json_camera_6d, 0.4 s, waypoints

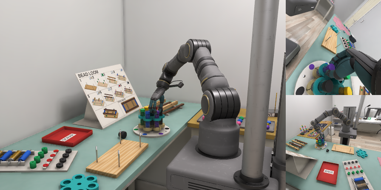R 68 79 1337, 1 97 24, -71 17 -69, 19, tips 13 23 104, 18 54 105, 4 55 105. Base. Camera 501, -1 -97 -23
{"arm": {"position": [0.068, 0.079, 1.337], "rotation": [0.709, 0.164, -0.686, -0.705, 0.173, -0.687], "gripper": 0.019, "thumb": [0.013, 0.023, 0.104], "index": [0.018, 0.054, 0.105], "middle": [0.004, 0.055, 0.105]}, "base": [0.000, 0.000, 0.000]}

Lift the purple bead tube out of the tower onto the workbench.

{"arm": {"position": [0.067, 0.059, 1.332], "rotation": [0.709, 0.164, -0.686, -0.705, 0.173, -0.687], "gripper": 0.003, "thumb": [0.013, 0.030, 0.103], "index": [0.017, 0.048, 0.104], "middle": [0.004, 0.053, 0.105]}, "base": [0.000, 0.000, 0.000]}
